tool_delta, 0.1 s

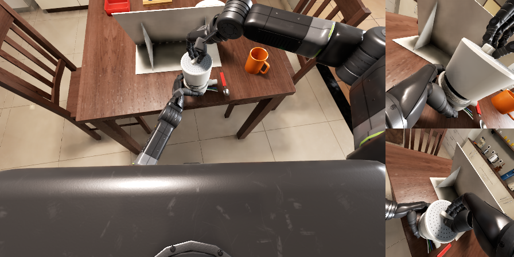R 15 471 459, -1 100 0, -71 -1 70, 8, tips 16 36 124, 22 59 126, 4 59 125, -12 57 121, -28 56 109. L 7 612 453, 76 36 54, 58 0 -81, 96, tips 3 8 122, 22 -105 123, 5 -103 124, -13 -120 113, -28 -116 93. Base. Camera 655, 0 93 37, 100 0 0

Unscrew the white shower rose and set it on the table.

R508506459501500502492t502527488i499483493m500493497r500496499l500501500 L499500500500500500486t503466502i498521503m499515500r500500500l500500500 B500500500
